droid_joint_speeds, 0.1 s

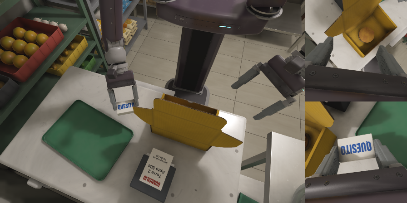R joints 17 24 55 86 120 33 19, 512 -213 115, 60 32 -74, 48 -88 1, 73. L joints 14 13 25 109 68 37 56, 471 158 263, 37 -49 -79, -80 -60 0, 94. Torso joints 817. Base. Camera 770 -12 682, -46 -17 -87, -30 95 -3

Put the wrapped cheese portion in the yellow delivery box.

[-0.18, -0.10, -0.01, 0.22, -0.44, 0.17, -0.08, 0.26, -0.01, 0.01, 0.00, -0.01, 0.00, 0.00, 0.01, 0.00, 0.000, 0.000, 0.000, 0.00]
